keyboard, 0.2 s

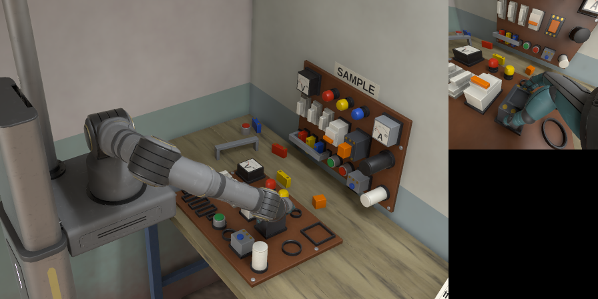R 130 1022 1207, -26 87 41, 84 -1 54, 60, tips 15 0 104, 18 73 105, 4 73 105. Base. Camera 1081, 0 56 83, 100 0 0

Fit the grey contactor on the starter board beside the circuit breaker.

> d1 r18 w1 z2 thumb 0 -2 0 index 0 1 0 middle 0 1 0
